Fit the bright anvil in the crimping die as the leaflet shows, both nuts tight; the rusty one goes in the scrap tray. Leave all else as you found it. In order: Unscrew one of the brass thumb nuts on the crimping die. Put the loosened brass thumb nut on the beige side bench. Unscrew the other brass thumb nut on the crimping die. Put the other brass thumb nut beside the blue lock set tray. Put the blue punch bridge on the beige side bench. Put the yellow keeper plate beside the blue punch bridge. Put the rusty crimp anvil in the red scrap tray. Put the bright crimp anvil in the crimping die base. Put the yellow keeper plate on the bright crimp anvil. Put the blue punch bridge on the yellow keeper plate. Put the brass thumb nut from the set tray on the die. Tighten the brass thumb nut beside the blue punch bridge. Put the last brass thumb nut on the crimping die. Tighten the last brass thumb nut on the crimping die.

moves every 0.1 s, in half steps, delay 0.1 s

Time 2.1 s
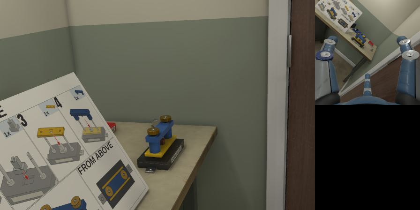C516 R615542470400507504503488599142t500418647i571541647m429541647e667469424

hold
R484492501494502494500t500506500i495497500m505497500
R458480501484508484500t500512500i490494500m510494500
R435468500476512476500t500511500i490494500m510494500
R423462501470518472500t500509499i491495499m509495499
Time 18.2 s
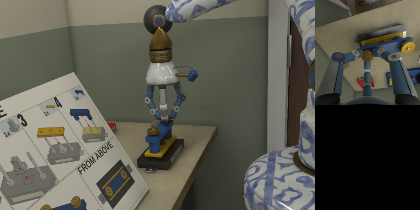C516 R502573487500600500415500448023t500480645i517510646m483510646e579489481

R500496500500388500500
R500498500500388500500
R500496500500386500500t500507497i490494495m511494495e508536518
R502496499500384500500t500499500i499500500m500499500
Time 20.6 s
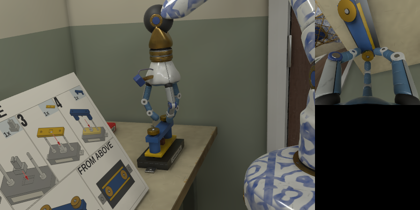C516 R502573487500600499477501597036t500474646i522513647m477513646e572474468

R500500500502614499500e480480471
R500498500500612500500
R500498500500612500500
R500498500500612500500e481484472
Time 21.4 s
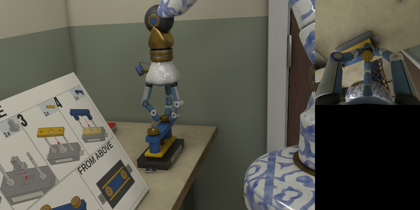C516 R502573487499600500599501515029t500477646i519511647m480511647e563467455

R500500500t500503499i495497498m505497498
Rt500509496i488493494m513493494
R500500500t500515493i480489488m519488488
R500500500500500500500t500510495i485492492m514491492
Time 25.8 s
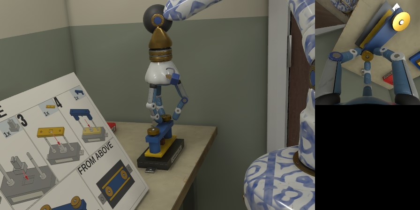C516 R502573487500600500405500530036t500474647i522513647m478513647e577483477

R500498500500614500500
R500500500500614500500e482470470
R500500500500614500500
R500500500500614500500e482474468
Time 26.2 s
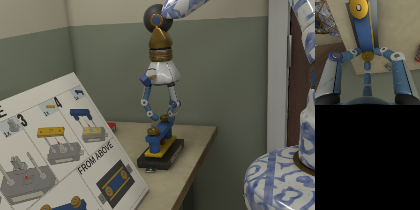C516 R502573487500600500458500591036t500474647i522513647m478513647e573476470

R500498500500612500500
R500498500500612500500e480478469
R500498500500614500500
R500500500500614500500e481484472
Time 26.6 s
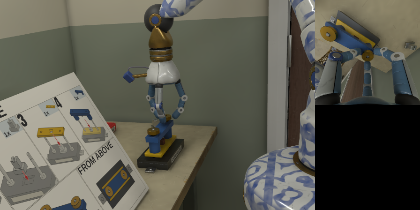C516 R502573487500600499539501592036t500474647i522513647m478513647e569471463

R500500500501612497500
R501500502499612498500t500505500i496498500m504498500
R500498500500614500500e481486474
R500498500500590500500t500505500i496497500m505497500
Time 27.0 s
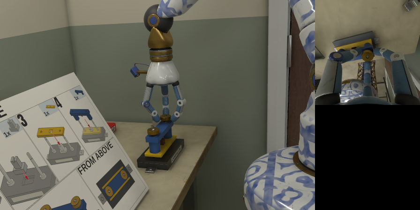C516 R502573487500600499594500533032t500477647i521512647m479512647e564467457

R502500499500546500500t500502499i498498499m503498499
R500500500502516499500t500508496i489494495m510494495
Rt500514493i482491490m517489490
Rt500517492i478490488m520488488
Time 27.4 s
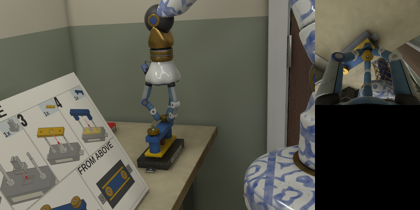C516 R502573487500600500600500502026t500479646i519510646m482511646e562466454

hold
hold
R500498500500454500500
R502498499500408500500i480489489e518510524
R502498499500388500500
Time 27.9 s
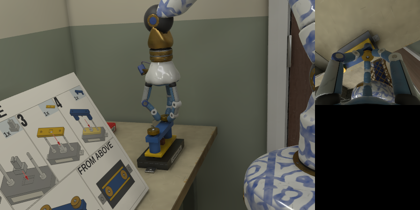C516 R502573487500600500597500524024t500480645i517511646m482510646e563466455

R502498499498388501500
R502498499498388501500e522518529
R502498499500388500500
R502498499500386500500i482487489m521491489e525520532
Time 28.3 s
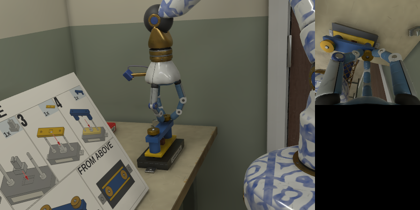C516 R502573487500600500548500588024t500480646i516511646m482509646e567469461

R502498499500386500500
R502498499498388501500e523524535
R500498500500388500500
R500498500500386500500e523530533
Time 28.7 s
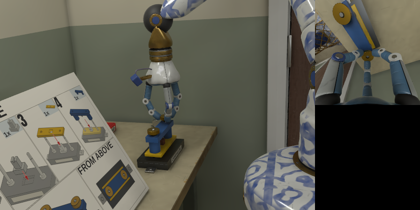C516 R502573487500600500468500595024t500481645i517511646m482510646e572474467

R500498500498388501500
R500498500498388501500
R500498500500388500500e518532532
R502498499500388500500
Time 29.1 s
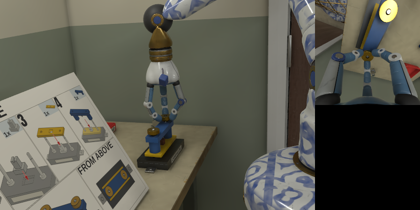C516 R502573487500600500408500540024t500481646i517511646m482509646e576480474

R500498500498390501500e515536529
R500498500500388500500
R500498500501388502500e513538527
R499498498500388500500i482486488m521491488
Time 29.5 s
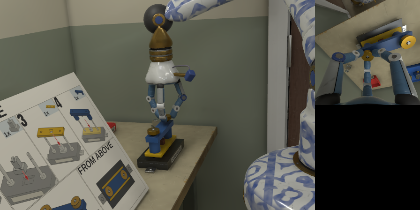C516 R502573487500600500408500460024t500481646i517511646m482510646e579487480

R500498500500388500500e510538524
R499498498500388500500
R502496499498386501500
R500496500500388500500e506538519
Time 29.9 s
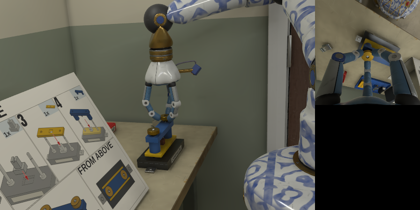C516 R502573487500600500467500406024t500480646i517510646m483510646e581495485

R499498498500388500500
R499500498500388500500
R500498500500394500500e500530513
R502496499500432500500i480489488m520490489
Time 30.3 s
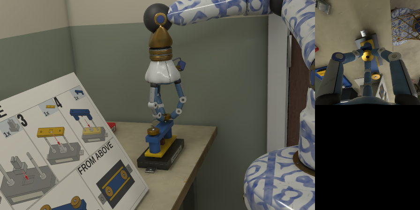C516 R502572487500600500547500412024t500480646i518509646m483511645e582503489

R500494500500476500500
hold
R500496500
hold
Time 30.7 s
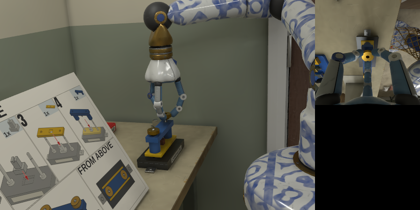C516 R502572487500600500563500423024t500481645i518509646m483511645e582505490

hold
R499472498
R501448502500504500500t500515493i480489488m519489489
R507456515500528500500
R513482529500556500500e514484491
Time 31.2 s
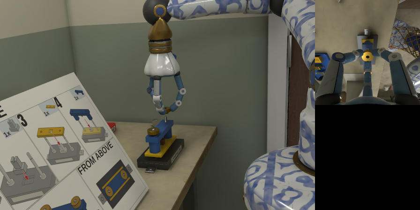C516 R502566487500600500562500422024t500481646i518509646m483510645e582502489

R517506541500578500500e515492495
R519518546500590500500e515492495
R518526545500592500500e511492496
R518532545500594500500e509492495
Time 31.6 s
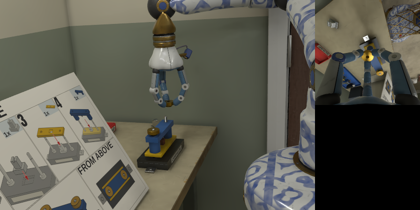C516 R505566495500600500515500401024t500480646i517510646m483510645e585499487

R516534543502594499500e505494496
R515536539502594499500e501496497
R515540535500594500500e500498500
R515542533500594500500e498500501
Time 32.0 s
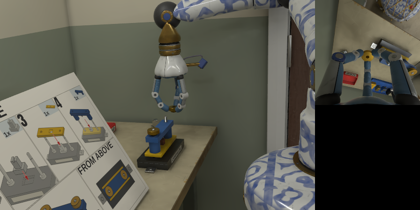C516 R509573504500600500449500414024t500480646i517510646m483510645e587498487

R511546528500592500500e494502502
R509550522502592499500e492502500
R507550517502592499500e490502501
R506550511500586500500t500511495i485492492m515492493e489504504
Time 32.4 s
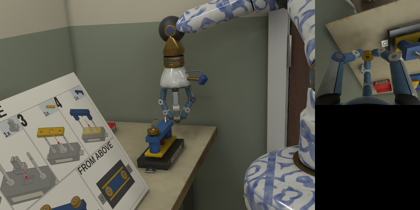C516 R511583510500600500406500466023t500480646i517510646m483510645e585499487

R502542506500554500500t500504499i495497498m505497498e491508505
R501532502500522500500t500499500i501500500m500501500
R500518500500508500500t500499500i501500500m500501500
R500506500t500498499i501501499m499501499
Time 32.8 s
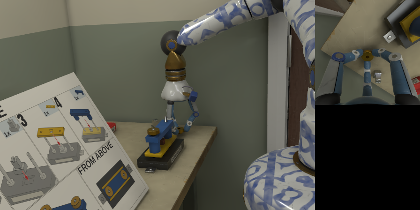C516 R512593511501600500400501507026t500479646i518511646m481510646e583501488

Rt500498499i501501499m499501499
Rt500495500i505503500m496502500
Rt500495501m495503501
Rt500496501
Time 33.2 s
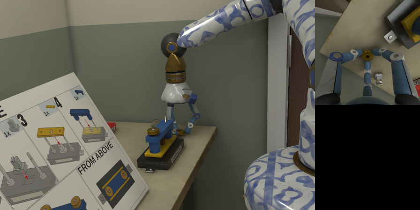C516 R512594511501600500400501509032t500476645i521512645m479512646e583501488

R500494500500504500500t500497501i502501501
R499472496500520500500
R497446490500540500500t500499500
R493428479500564500500e497446470
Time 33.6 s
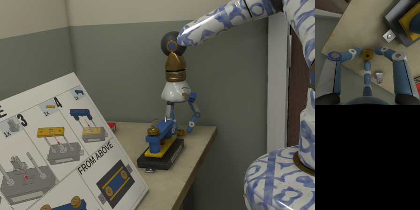C516 R512591511500600500401500514041t500471647i525514647m476514647e583499487

R487424466500584500500e492438463
R484428455500592500500e484434457
R481432447499596498500e481434452
R478438444499596498500e477438446
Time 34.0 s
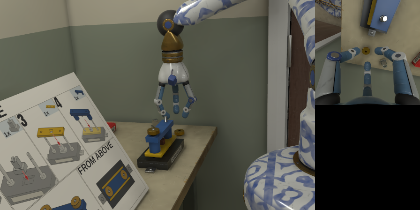C516 R509576505500600500424500565041t500471647i525514647m475514647e582486479

R478442442499594498500e476442443
R476444438498596501500e477444440
R475446434498596501500e476446438
R475452433498594501500e473452435
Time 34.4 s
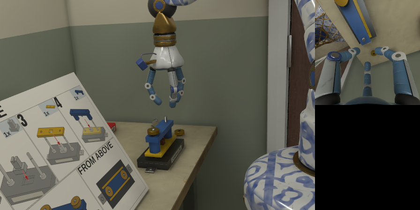C516 R504563492500600500484500599041t500471647i525514647m475514647e577473467

R473456429499592498500e473458433
R471464421499580498500e474466439
R470478417498564501500
R473520427498538501500
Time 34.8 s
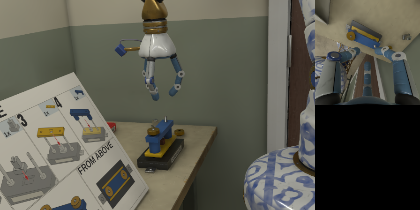C516 R499554477500600500548499588041t500471647i525514647m475514647e571464453

R478560444
R486582469
R496582487t500503500i497498500m502499500e475524533
R501564497t500508500i495497500m504497500e484520530
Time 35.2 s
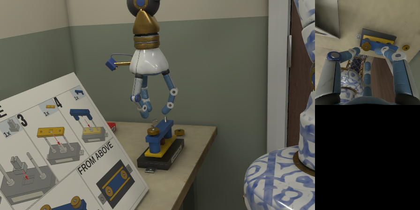C516 R494564465501600500562500579041t500471647i525514647m475514647e564464451

R502542499501498502500t500505500e490514520
R500518500t500505500i495497500m504497500e496506508
R500506500500500500500t500504500i496498500m505498500
R500500500500502500500t500503499i495497498m505498498
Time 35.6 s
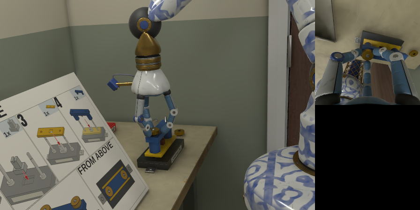C516 R493573464500600500561500579030t500477647i520511647m479512647e562467456

Rt500510495i487492493m512493494
Rt500515492i480488488m518490489
Rt500518491i477487486m520488488
R502498499500492500500i477487486
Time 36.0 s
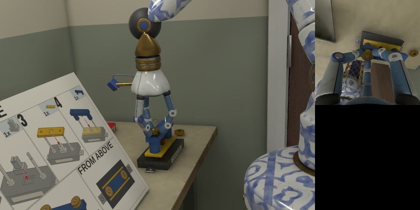C516 R493574464500600500562500579024t500480646i518510646m484510645e562467456

R502498499500454500500
R502498499500412500500e513516529
R502498499500390500500t500520490i475484483m522488486
R502498499500386500500t500522488i472482480m525486483e517526541
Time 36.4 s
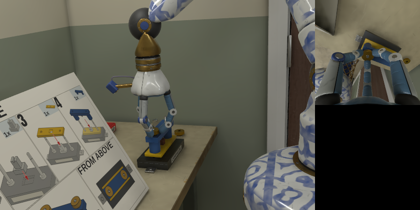C516 R493574464500600500533500594023t500480646i517511646m484509645e563469459

R502498499498384501500t500524486i469480477m527485480
R502498499498386501500m528484480e516532543
R502498499500386500500
R502498499500384500500e513538540
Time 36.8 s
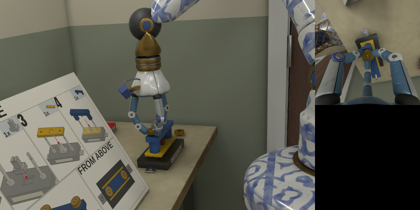C516 R493574464500600500453500588022t500481645i517511646m484510645e566475467

R501498497500386500500
R501498497500386500500e510540539
R501498497500384500500
R503498497500386500500e508542533
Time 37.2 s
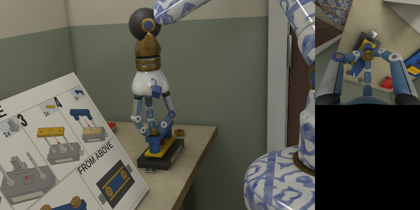C516 R493574464500600500403500524022t500482645i517512646m484510645e568482475

R503498497500384500500
R504498499499384498500t500522487i472478477m530485479e505544530
R504496499499386498500
R504498499500386500500e501540525
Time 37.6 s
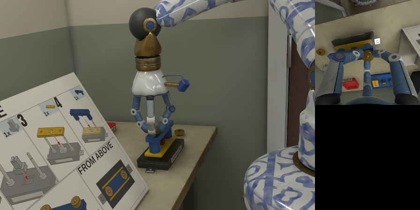C516 R493574464500600500417500445022t500482645i515512646m483509645e570491482

R504498499500386500500
R504496499500384500500e500540521
R504496499500386500500
R504498499500386500500e499538517
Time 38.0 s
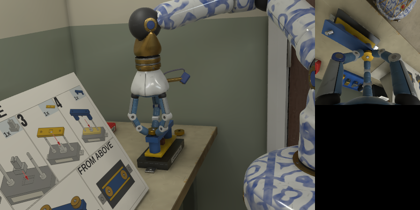C516 R493574464499600500485500401022t500481645i516511645m483509645e570499487

R504496499500384500500
R504496499500384500500t500518491i478484485m524489485e498536513
R504496499502384499500t500507497i492494496m509496496
R504496501502392499500t500500499i500501500m500501500e497530509
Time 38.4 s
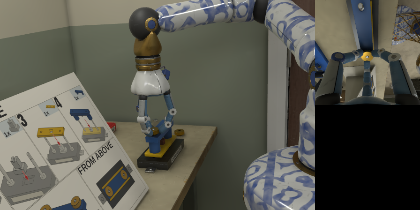C516 R493574464499600500563500423023t500480645i516510645m483508645e570507490

R503498501500430500500t500500499i501501500m499501500
R503498501500478500500t500500499i502501500m499502500
R502498499500538500500t500499500i502501500m499502500
R501498497500586500500i502501500m499502500e502476493
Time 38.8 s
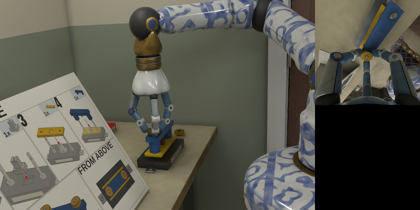C516 R493573464500600500593500463028t500477646i517512646m480509646e570511491

R500498500500608500500
R500500500500614500500t500501499e500468487
R500500500500616500500
R500500500499612498500i502501500m500501500e500466485
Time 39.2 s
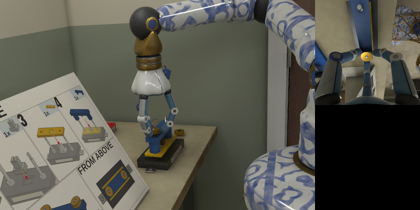C516 R494573464499600500545500411031t500476646i519513646m479511646e570505489

R500498500499614498500
R500500500500614500500t500500501e501466483
R500500500500614500500
R500498500500614500500m500499500e500464479
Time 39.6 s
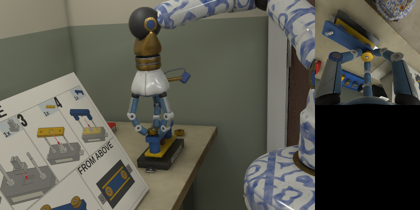C516 R493573464500600500465500406032t500477645i520513646m479512646e570497486

R500498500500614500500
R500500500500612500500e496462474
R500500500500612500500
R500498500500614500500e493462471
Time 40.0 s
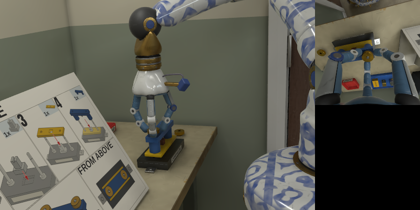C516 R493573464500600500407500463032t500477646i521514646m478512646e570489480

R502498499500614500500t500499500
R501500502500614500500t500498500i501500500m499501500e492464467
R500500500499612498500
R500498500500612500500i502500500e489466464
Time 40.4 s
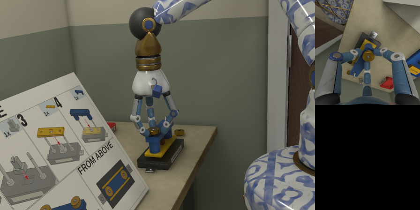C516 R493573464500600500410500544033t500476646i521514646m478511646e568480473

R500498500500612500500t500499501i502500501m499501501
R500500500500614500500e488468462
R500500500500614500500
R500498500500612500500t500503500i498498500m503499500e487472460
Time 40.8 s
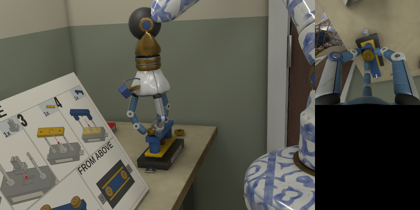C516 R493573464500600500473500596037t500474647i523514647m477513647e565473465

R500498500502612499500t500506500i495497500m505498500
R501500502502606499500m505497500e487480466
R500498500500568500500t500504500i495497500m504498500
R502498499500528500500t500507497i491495496m509495496
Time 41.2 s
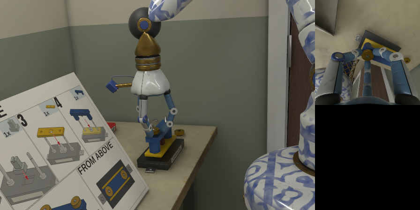C516 R493573464500600500551500586029t500478647i520511647m481511647e562468457

Rt500516492i479489488m519489489
R500500500i480490489m517490490
Rt500513493i482492490m514492492
hold
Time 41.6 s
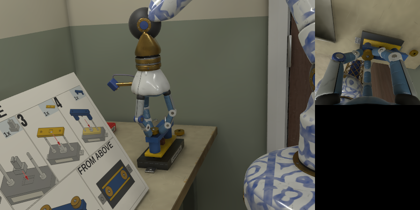C516 R493573464500600500562500579023t500480646i519510646m484509646e562467456

R500498500500492500500i483491490
R502498499500454500500t500513494i484492491m513492492
R502498499500412500500e513516529
R502498499498392501500
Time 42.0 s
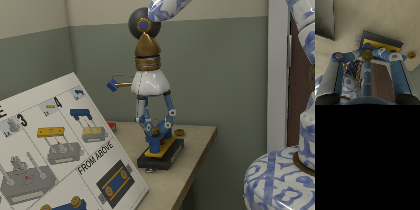C516 R493574464500600500550500587024t500480646i518511646m484508646e562468457

R502498499498388501500t500514494i483488490m516492491e517526541
R502498499500386500500t500515493i481487489m518491490
R502498499500386500500t500515493i481486488m519491489e518532543
R502498499498386501500
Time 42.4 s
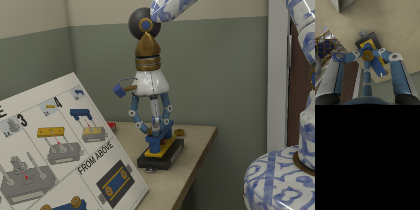C516 R493573464500600500472500596023t500481646i518511646m484509645e565473465

R502498499498386501500e515538541
R501498497500386500500
R501496497500386500500e512540538
R503496497500386500500
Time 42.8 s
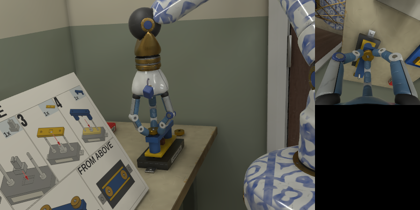C516 R493574464500600500410500544023t500481646i518511646m484510645e568481473

R503498497500386500500
R503498497500386500500e506542532
R503496497499386498500
R504496499499386498500e503544529
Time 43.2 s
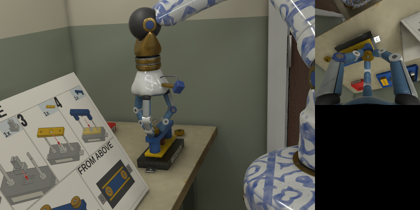C516 R493573464500600501407500463023t500482646i517512646m482509646e570489481

R503496497500386500500i483485488m521491488
R504496499498386501500
R504496499500386500500e502540520
R503496497500386500500
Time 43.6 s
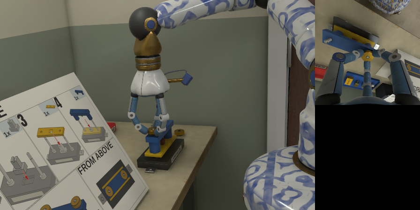C516 R493573464499600500466500406023t500481646i516512645m482509646e570498486

R504496499500386500500i484485489m521492489e497538516
R504496499500386500500
R504496499500388500500t500511495i488489493m516494493e498534513
R504496499502386499500t500504498i495497498m505498498
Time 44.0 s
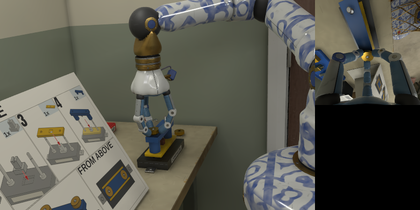C516 R493573464499600500546500411023t500480646i517510645m483509645e570506489

R504496499502394499500t500500499i500501500m499500500e497530509
R504498501500430500500t500499500i501501500m499501500
R503498501499478498500i502501500m499502500
R500498500499538498500t500500499i502501500m499502500
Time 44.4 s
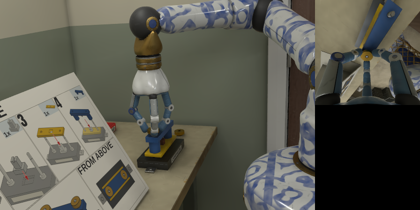C516 R493573464499600500593501462027t500477647i517511646m480509646e570512491

R499500498500588500500t500499499i502501499m498502499e501474491
R502500499500610500500
R502498499500614500500t500499500i501501500m499501500e503468489
R500498500500614500500t500499500i502501501
